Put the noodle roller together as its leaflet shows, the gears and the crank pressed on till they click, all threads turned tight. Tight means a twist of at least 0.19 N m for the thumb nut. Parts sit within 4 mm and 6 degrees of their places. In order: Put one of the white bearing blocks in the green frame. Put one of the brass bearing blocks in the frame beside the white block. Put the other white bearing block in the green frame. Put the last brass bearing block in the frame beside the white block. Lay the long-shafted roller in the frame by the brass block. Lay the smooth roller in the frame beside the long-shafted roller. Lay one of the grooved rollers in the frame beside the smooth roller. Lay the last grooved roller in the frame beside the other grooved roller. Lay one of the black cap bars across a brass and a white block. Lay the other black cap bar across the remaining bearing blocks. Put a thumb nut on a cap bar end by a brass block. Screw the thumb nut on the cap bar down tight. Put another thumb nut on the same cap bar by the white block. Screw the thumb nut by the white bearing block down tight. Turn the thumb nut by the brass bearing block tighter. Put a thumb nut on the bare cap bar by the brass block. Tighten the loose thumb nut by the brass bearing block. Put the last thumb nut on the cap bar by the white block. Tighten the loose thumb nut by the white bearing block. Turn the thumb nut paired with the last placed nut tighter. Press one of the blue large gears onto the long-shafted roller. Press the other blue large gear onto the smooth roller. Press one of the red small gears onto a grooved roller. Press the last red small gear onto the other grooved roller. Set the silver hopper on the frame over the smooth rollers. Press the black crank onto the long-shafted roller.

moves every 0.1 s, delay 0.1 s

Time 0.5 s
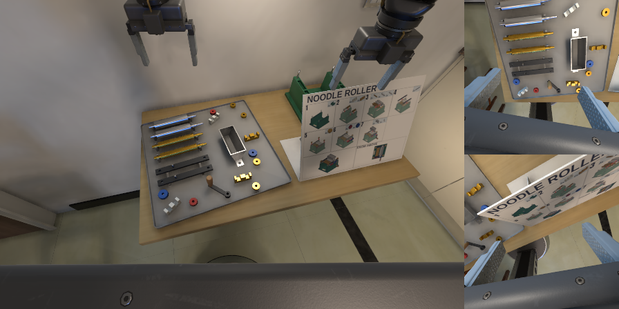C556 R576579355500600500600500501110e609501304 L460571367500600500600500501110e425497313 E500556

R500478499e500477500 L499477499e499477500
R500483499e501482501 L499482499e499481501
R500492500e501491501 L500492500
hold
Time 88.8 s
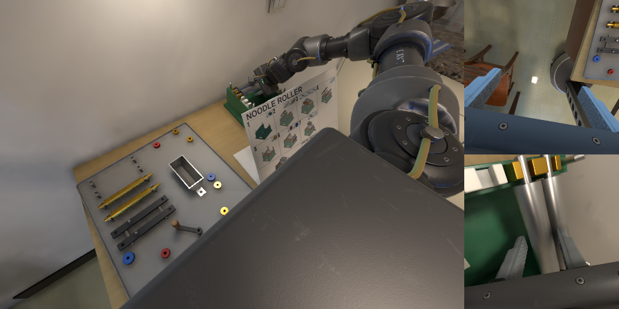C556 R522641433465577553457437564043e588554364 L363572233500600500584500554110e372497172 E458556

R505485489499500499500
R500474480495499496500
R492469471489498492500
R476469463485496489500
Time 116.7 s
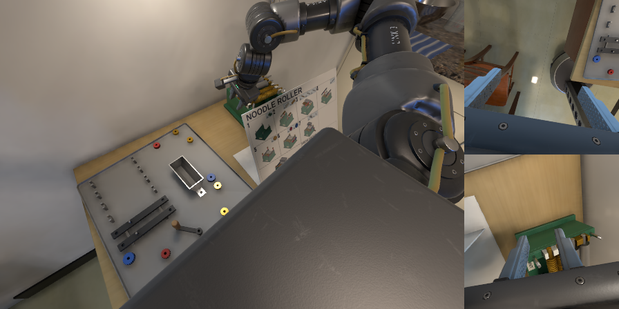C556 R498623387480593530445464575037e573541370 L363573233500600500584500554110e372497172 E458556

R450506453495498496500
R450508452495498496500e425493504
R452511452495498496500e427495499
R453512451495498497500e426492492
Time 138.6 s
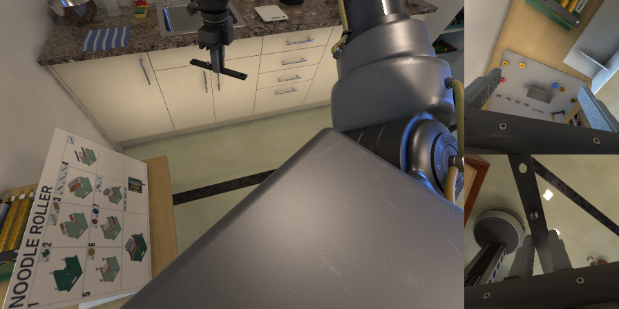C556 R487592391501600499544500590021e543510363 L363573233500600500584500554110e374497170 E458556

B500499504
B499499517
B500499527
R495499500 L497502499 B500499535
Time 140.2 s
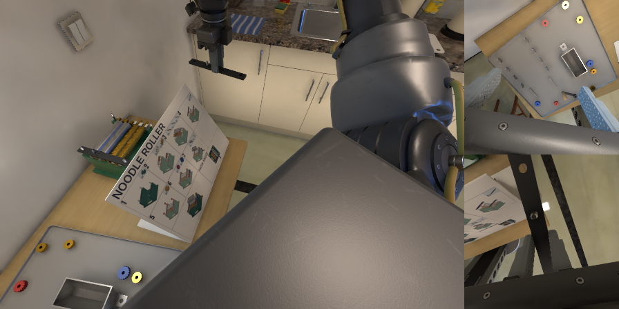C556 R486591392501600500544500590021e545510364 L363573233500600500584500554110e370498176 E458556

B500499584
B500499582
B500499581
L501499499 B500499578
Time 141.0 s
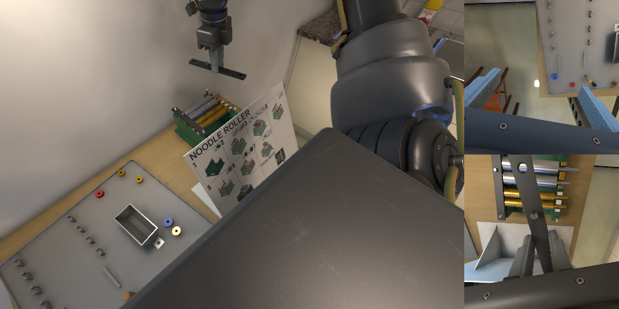C556 R486591392501600500544500590021e544510365 L363573233500600500584500554110e371498175 E458556

B500499551
R501499500 L501499501 B500499544
L501499500 B500499535
R502499500 B501499528
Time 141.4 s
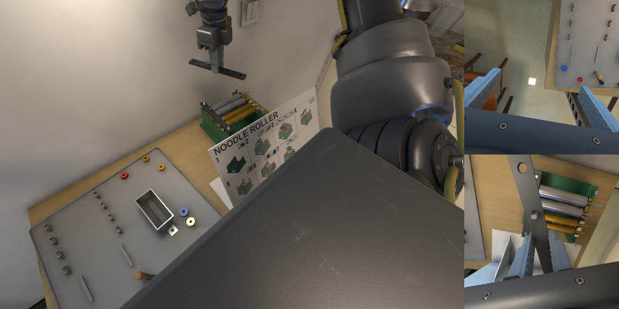C556 R486591392501600500544500590021e543510365 L363573233500600500584500554110e371498174 E458556

L501500501 B501499520
R502500501 B500499512
L500500502
hold
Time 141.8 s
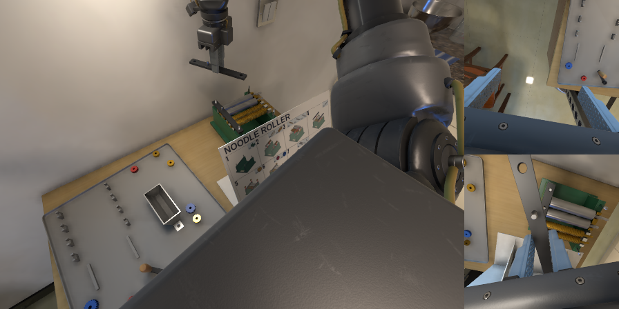C556 R487592392501600500544500590021e541510365 L363573233500600500584500554110e372497172 E458556

hold
hold
R500499500
hold
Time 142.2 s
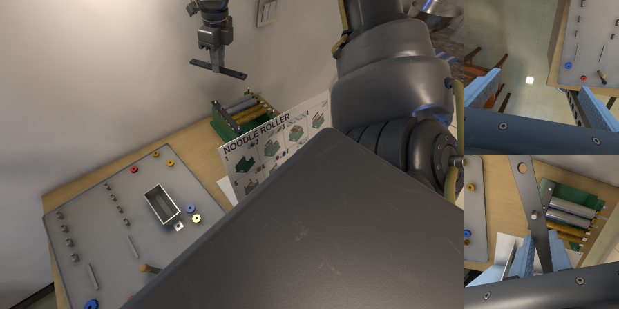C556 R487592392500600500544500590021e541510366 L363573233500600500584500554110e372497172 E458556

hold
hold
B500500500
E514500
E541500
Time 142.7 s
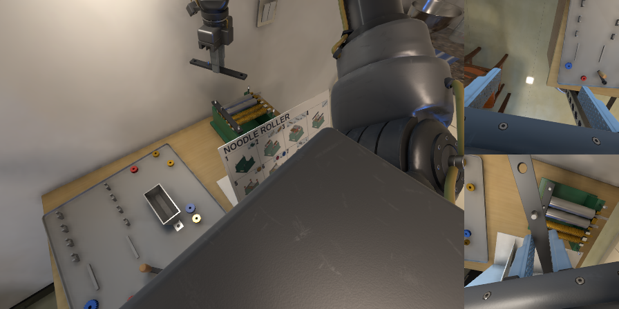C556 R487591392501600500545500590021e541510366 L363573233500600500584500554110e372497172 E458556

E576500
E605500
E618500
E611500
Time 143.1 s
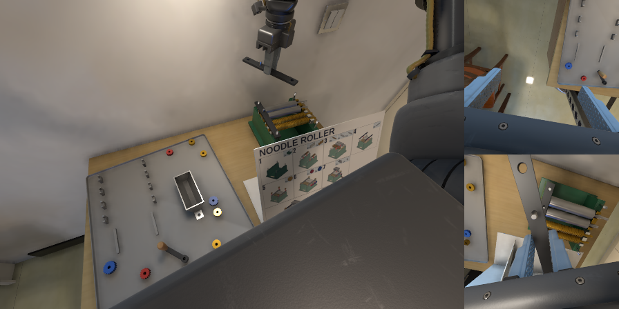C556 R537591388500600500570500571021e581510346 L370573276500600500597500525110e359497215 E476556

E584500
hold
hold
hold
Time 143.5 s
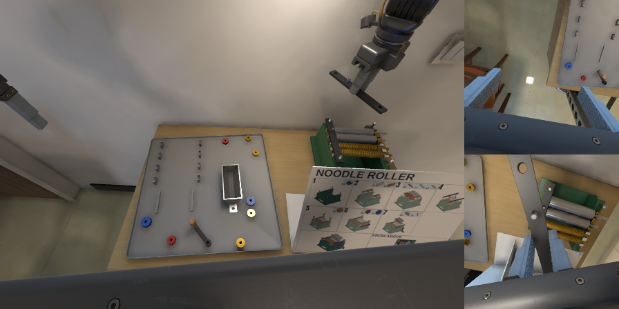C556 R588591365500600499590500543021e614510311 L392573317500600500600500490110e362497263 E496556

hold
hold
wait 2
R507504498500503500500
R516511495500506500500
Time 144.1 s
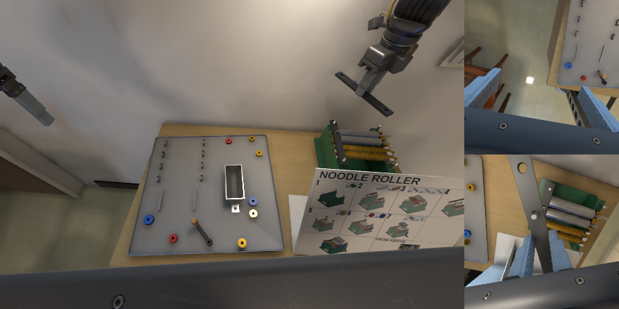C556 R590592364500600499591500542021e615510310 L393573319500600500599500489110e362497265 E497556

R528521491500510500500
R538528489500514500500
R546535486500517500500
R550538485500518500500
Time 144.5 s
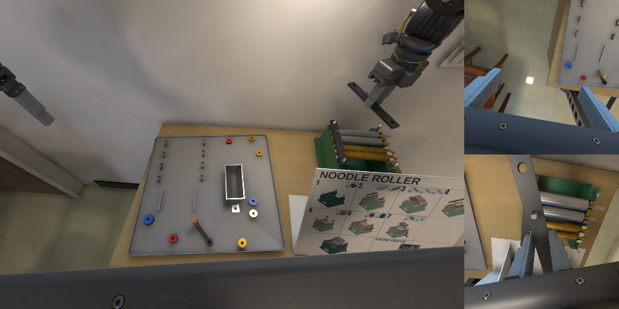C556 R602601361500600499596500527021e623516307 L393573319500600500599500489110e362497265 E497556

R551539485500519500500e528524481
R550539485500519500500
R543537487501516499500
R535535489501513499500e517529489
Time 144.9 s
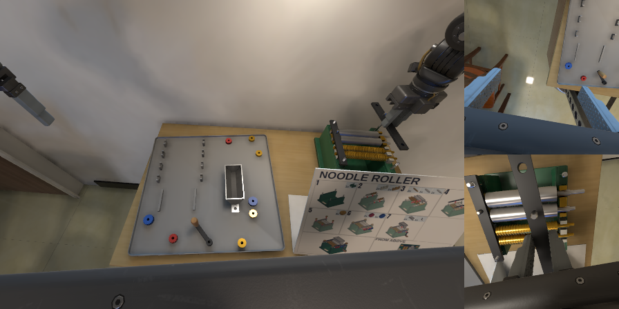C556 R622617355500600499600500501021e634526300 L393573319500600500599500489110e362497265 E497556

R521529494500508499500e510524495
R509522497500504500500e505519499
R500511500
R499503500
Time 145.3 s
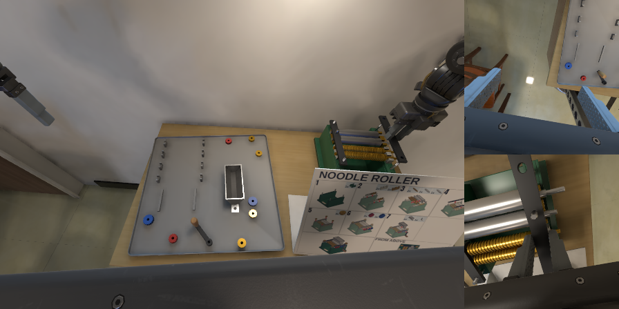C556 R630629353500600499600500491021e638536298 L393573319500600500599500489110e362497265 E497556

hold
hold
hold
hold
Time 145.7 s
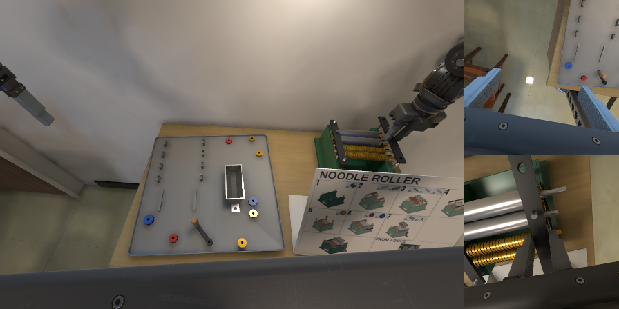C556 R630629353500600499600500491021e639537298 L393573319500600500599500489110e362497265 E497556

hold
R500499499
R502501498
R503502497
R504503497
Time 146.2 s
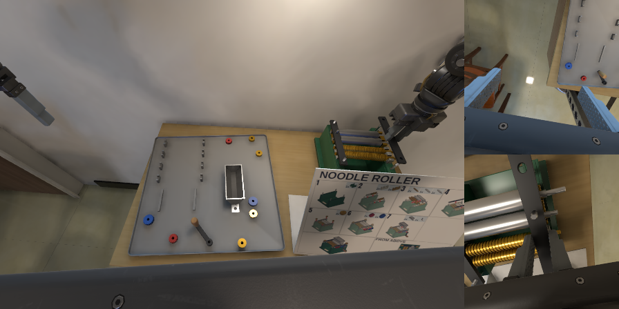C556 R630629353500600499600500491021e639537297 L393573319500600500599500489110e362497265 E497556

R502504498
R501504499
R500503499
hold
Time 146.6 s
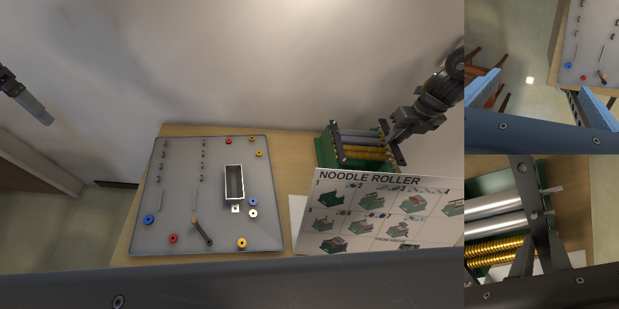C556 R631631352500600499600500491021e639538297 L393573319500600500599500489110e362497265 E497556

R499501500
R499501500
R500502500
R500503500
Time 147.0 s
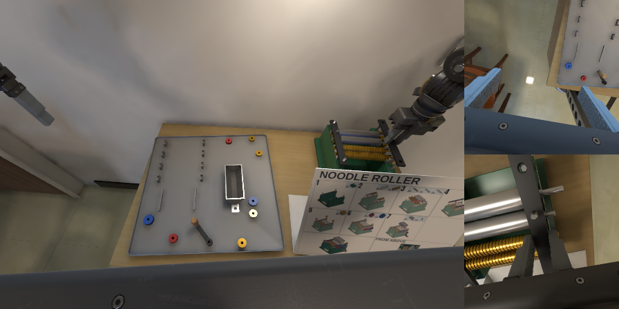C556 R631632352500600499600500491021e639538297 L393573319500600500599500489110e362497265 E497556

R500504500
R500504500
R500504499e502508499
R500504499e502509499
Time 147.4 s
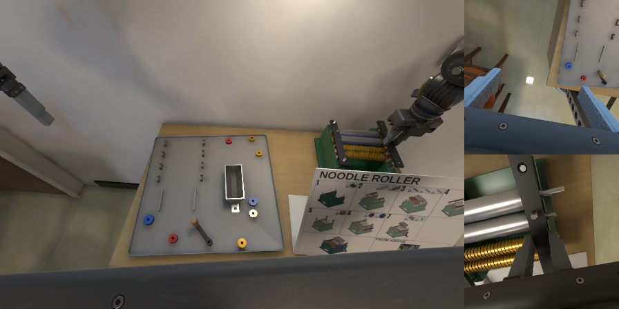C556 R631634352500600499600500491021e639539297 L393573319500600500599500489110e362497265 E497556

R500504499
R500503500
R499503500
R499503500
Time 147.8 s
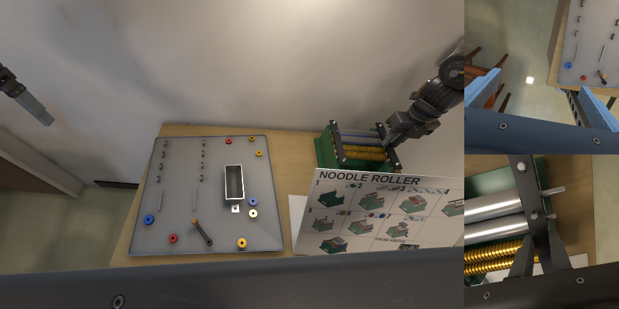C556 R631636352500600499600500491021e640542297 L393573319500600500599500489110e362498265 E497556

R499502500
R500500500
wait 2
R500500500500500500512
hold
